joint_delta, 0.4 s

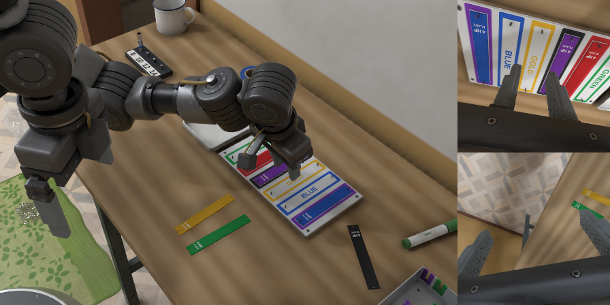R joints 138 -8 -130 103 -35 37 -158, 457 8 274, 0 0 -100, 0 100 0, 110. L joints 44 7 -14 73 3 -107 55, 675 300 68, 16 22 -96, -79 61 1, 32. Torso joints 782. Camera 734 -327 746, -18 67 -72, 97 26 0

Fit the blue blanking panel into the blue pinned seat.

R500499500499500501500500 L588450417315514608558500
